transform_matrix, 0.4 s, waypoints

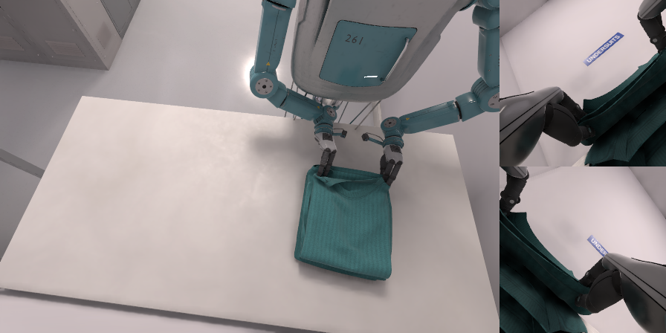R 379 -26 92, 85 -3 -52, 52 -2 85, 0, tips 8 34 124, 21 47 124, 1 53 128. L 390 177 95, 85 -10 -51, -51 6 -86, 0, tips 17 -34 124, 22 -48 125, 8 -50 126. Base. Camera 725 -241 860, -39 -5 -92, -15 99 1
right matrix: 0.042 0.522 0.852 0.379 0.999 -0.024 -0.035 -0.026 0.002 0.853 -0.522 0.092; gripper: 0.000; thumb: 0.008 0.034 0.124; index: 0.021 0.047 0.124; middle: 0.001 0.053 0.128
left matrix: -0.111 -0.509 0.854 0.390 -0.994 0.055 -0.096 0.177 0.002 -0.859 -0.512 0.095; gripper: 0.000; thumb: 0.017 -0.034 0.124; index: 0.022 -0.048 0.125; middle: 0.008 -0.050 0.126
base: 0.000 0.000 0.000

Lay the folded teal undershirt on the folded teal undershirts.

right matrix: 0.042 0.514 0.857 0.376 0.999 -0.024 -0.035 -0.026 0.002 0.857 -0.515 0.092; thumb: 0.019 0.066 0.111; index: 0.018 0.028 0.115; middle: 0.006 0.037 0.119
left matrix: -0.111 -0.509 0.854 0.387 -0.994 0.055 -0.096 0.177 0.002 -0.859 -0.512 0.095; thumb: 0.019 -0.064 0.111; index: 0.018 -0.027 0.114; middle: 0.005 -0.039 0.120
